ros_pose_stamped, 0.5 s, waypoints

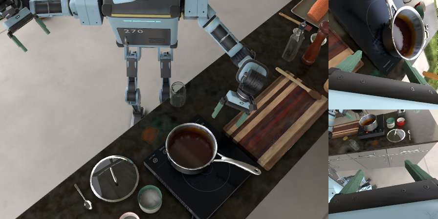R 361 -418 395, 45 61 -66, 80 -60 -2, 110. L 590 381 182, 41 -43 -80, -11 -90 42, 110. Camera 1308 141 1421, -52 -2 -85, -3 100 0
right_pose: {position: {x: 0.3611, y: -0.4184, z: 0.3946}, orientation: {x: -0.816, y: -0.403, z: -0.367, w: 0.191}}
right_gripper: {position: 0.1100}
left_pose: {position: {x: 0.5902, y: 0.3811, z: 0.1816}, orientation: {x: 0.950, y: -0.005, z: 0.217, w: 0.225}}
left_gripper: {position: 0.1100}

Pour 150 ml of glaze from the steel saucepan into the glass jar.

right_pose: {position: {x: 0.3609, y: -0.4187, z: 0.3944}, orientation: {x: -0.816, y: -0.403, z: -0.367, w: 0.191}}
left_pose: {position: {x: 0.6331, y: 0.3425, z: 0.1661}, orientation: {x: 0.977, y: 0.037, z: 0.170, w: 0.123}}
